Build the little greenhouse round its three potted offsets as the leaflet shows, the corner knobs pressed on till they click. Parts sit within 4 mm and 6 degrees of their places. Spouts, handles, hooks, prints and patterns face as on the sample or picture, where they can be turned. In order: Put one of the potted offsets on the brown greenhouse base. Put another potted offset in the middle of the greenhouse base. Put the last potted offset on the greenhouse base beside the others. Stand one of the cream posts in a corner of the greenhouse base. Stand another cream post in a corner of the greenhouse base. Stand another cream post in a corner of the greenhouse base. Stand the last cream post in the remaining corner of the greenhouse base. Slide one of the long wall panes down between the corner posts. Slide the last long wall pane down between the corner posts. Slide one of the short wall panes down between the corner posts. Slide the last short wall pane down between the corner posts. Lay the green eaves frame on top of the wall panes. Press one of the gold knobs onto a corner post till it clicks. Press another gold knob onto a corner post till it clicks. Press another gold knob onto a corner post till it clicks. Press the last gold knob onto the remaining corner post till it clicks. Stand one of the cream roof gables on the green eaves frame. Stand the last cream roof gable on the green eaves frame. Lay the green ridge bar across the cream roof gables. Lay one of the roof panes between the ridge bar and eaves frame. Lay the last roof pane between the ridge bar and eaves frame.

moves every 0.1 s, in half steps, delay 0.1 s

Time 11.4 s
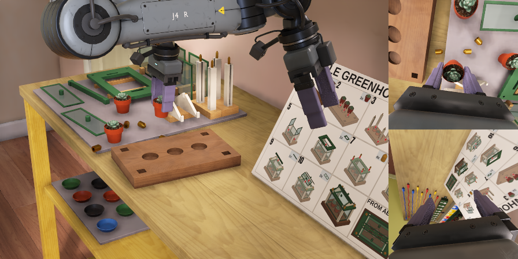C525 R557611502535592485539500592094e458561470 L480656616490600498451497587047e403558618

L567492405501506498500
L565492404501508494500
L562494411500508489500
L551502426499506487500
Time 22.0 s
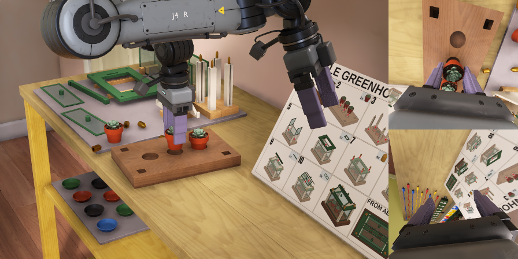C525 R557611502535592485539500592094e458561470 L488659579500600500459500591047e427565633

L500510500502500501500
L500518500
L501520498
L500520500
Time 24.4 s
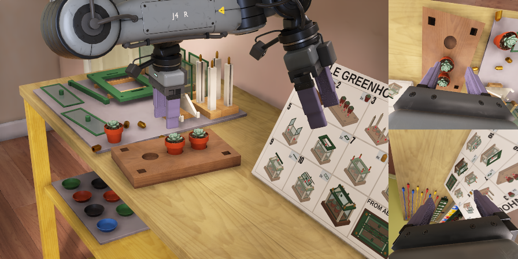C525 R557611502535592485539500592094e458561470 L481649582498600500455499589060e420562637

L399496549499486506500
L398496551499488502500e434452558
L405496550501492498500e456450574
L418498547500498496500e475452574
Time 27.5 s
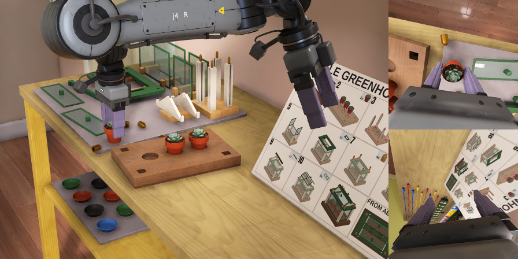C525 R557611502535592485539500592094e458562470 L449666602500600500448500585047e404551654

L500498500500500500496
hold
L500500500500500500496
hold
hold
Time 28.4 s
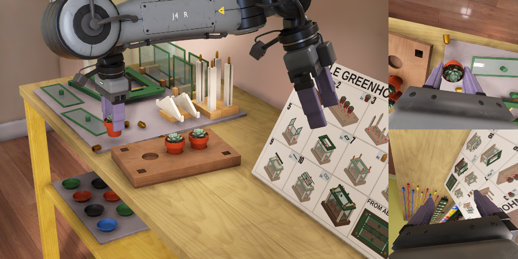C525 R557611502535592485539500592094e458562470 L449660601500600499448500586047e403550655

L536472435492508507500e514524464
L553482416492510507500e529540441
L568490412496510505500e549546434
L575494415503510499500e569546443
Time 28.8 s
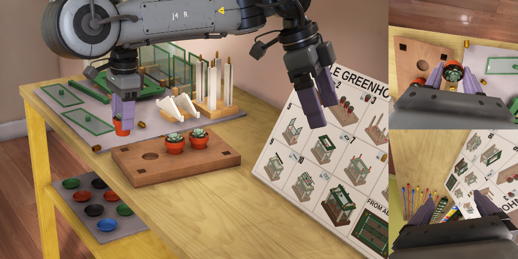C525 R557611502535592485539500592094e458561470 L458655586494600494454502589047e406554648

L570500431507508494500
L557508451506504492500
L534520473503502493500
L516526489502500495500
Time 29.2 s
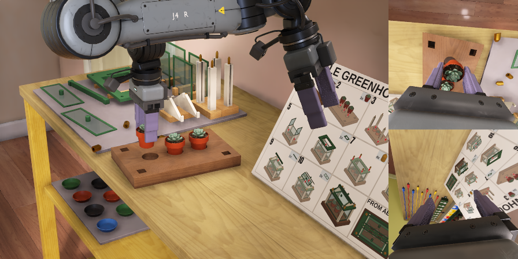C525 R557611502535592485539500592094e458561470 L473656573498600499458500591047e421562638

L503516497
hold
L500500500
hold
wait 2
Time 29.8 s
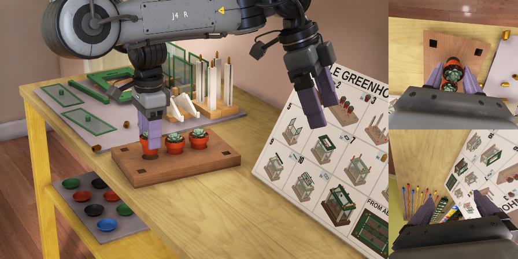C525 R557611502535592485539500592094e458561470 L474659572500600500458500591047e425564637

hold
L500510500
L498520499
L500524500
L500522500
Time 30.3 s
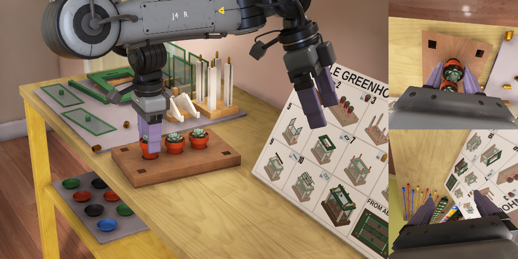C525 R557611502535592485539500592094e458561470 L473662572500600500458500591047e425564636

hold
L500502500
hold
hold
L500500500500500500513
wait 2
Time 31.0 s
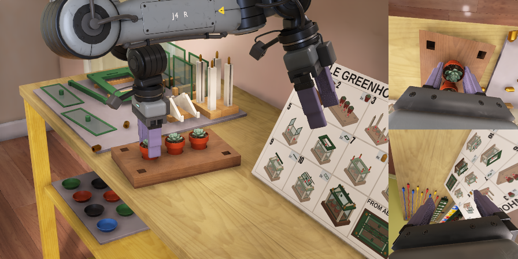C525 R557611502535592485539500592094e458561470 L474664572500600500458500591047e426564635

hold
hold
hold
L500478500
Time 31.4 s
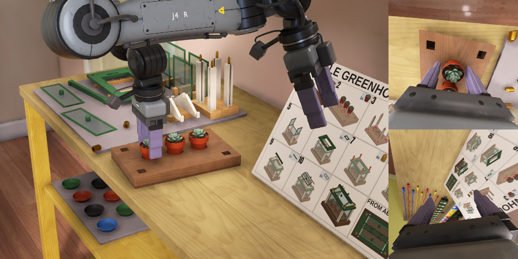C525 R557611502535592485539500592094e458561470 L474664572500600500458500591060e426564635

L500454500
L500444504
L507444510500494500495
L524450526500482500500
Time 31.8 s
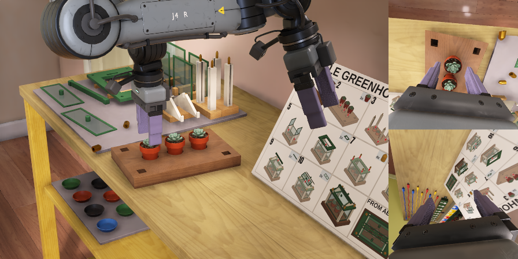C525 R557611502535592485539500592094e458561470 L474654572500600499458501591060e423563638

L539456546498472499500
L555458568497458497500
L564458581497444497495
L565462584499440497500
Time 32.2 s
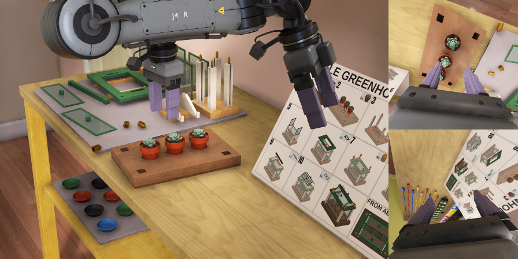C525 R557611502535592485539500592094e458561470 L484644584502600498435503576050e415561638

L564466583499440497495
L563468585501438498500
L559470583501436498495
L559470583501436498500
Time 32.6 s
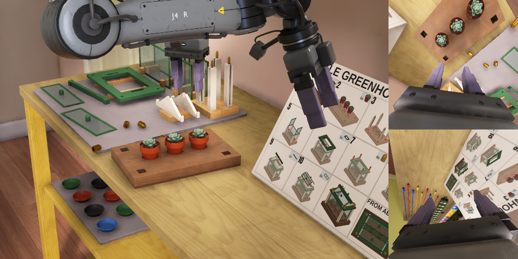C525 R557611502535592485539500592094e458561470 L498636603504600498407504537040e409561627

L558470585502438501494
L563472589501438503500
L564472592501440503500
L561474595501444503500
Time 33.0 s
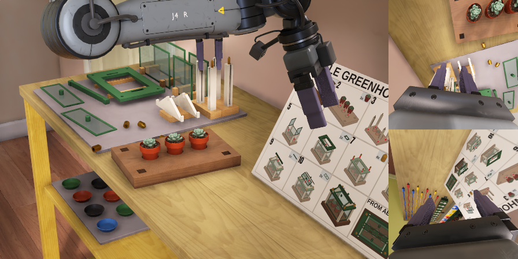C525 R557611502535592485539500592094e458561470 L511629623503600500401503489034e417564618

L558480596500448504500
L548490583498460504500
L536500566499472502500
L516516542501482503500
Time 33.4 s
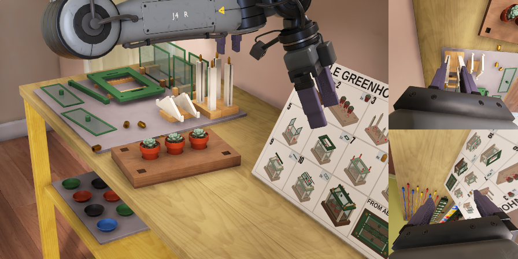C525 R557611502536592485539500592094e458561470 L522626643501600499410500456034e434567619

L505524522502492501500
L500518509
L499506502500500500500
hold
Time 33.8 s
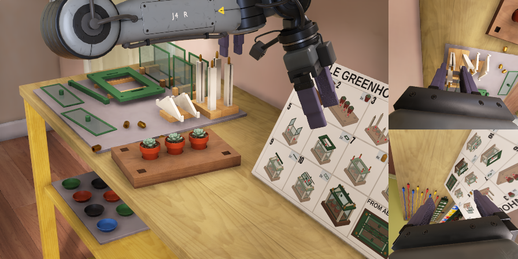C525 R557611502535592485539500592094e458561470 L524630647500600500413500450034e439567619

hold
hold
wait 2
L501516503500498500500
L499532506
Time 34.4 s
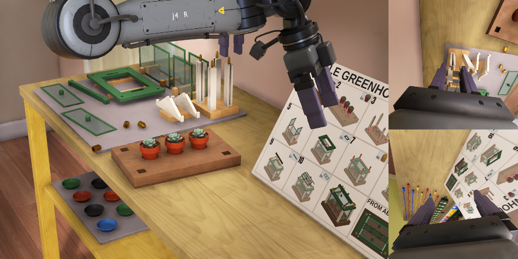C525 R557611502535592485539500592094e458561470 L524630647500600500413500450034e439567619

L497536507500498500500
L495536506
L496534505
L497528503
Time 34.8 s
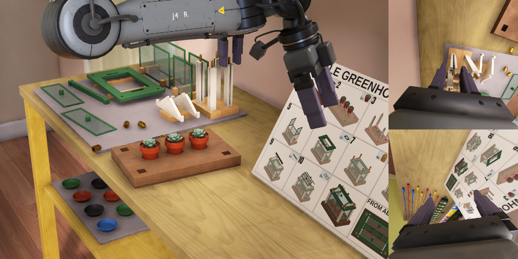C525 R557611502535592485539500592094e458561470 L523638649500600500414499449034e441567617

L498516504
hold
hold
L500498500501500498466
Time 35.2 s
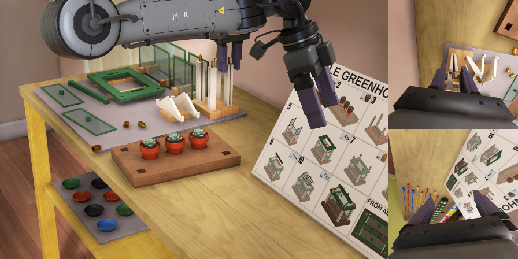C525 R557611502535592485539500592094e458561470 L523641649500600500414500449034e441567617

hold
hold
hold
hold
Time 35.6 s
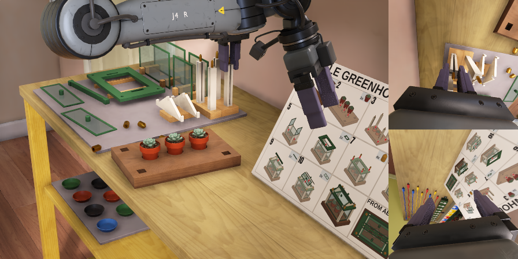C525 R557611502535592485539500592094e458561470 L523641649501600500414501449017e441567616

hold
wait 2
L500482500
L500462500
L500454500
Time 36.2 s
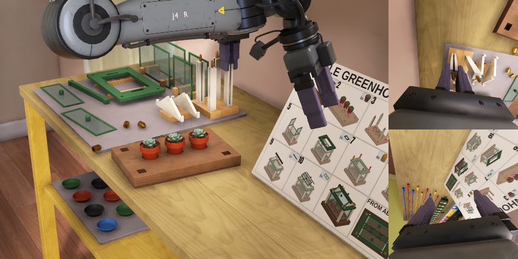C525 R557611502535592485539500592094e458561470 L523639649500600500414500449017e441567617

L501454498499504502500
L501458487502516501500
L501466472504530500500
L494480454506542501500
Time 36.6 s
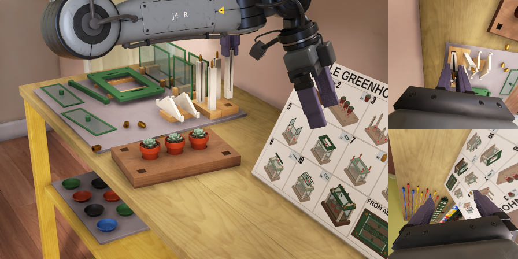C525 R557611502535592485539500592094e458561470 L523629648500600501411501454017e438567620

L492490444507550499500
L491496441505556498500
L489500442505558498500
L486502443503558499500
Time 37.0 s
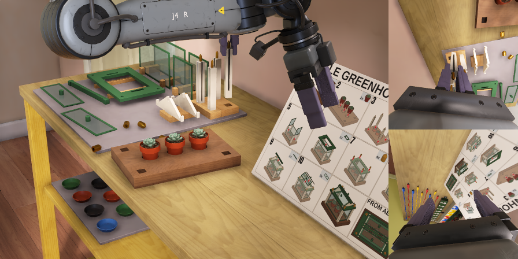C525 R557611502535592485539500592094e458561470 L522626637502600506401503490017e431566624

L484502447501560498500
L482502446500560500500
L480502447500558500500
L478504446497558501500
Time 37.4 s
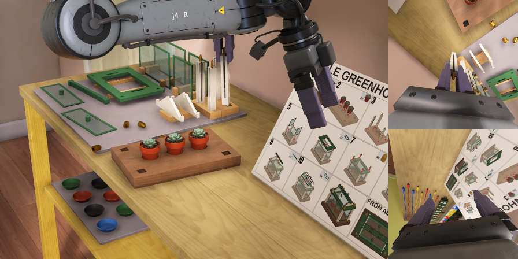C525 R557611502535592485539500592094e458561470 L518627624506600506407503535017e425565626

L474504445497558503500
L469506442498558505500
L467508441499556508500
L468516449499548508500
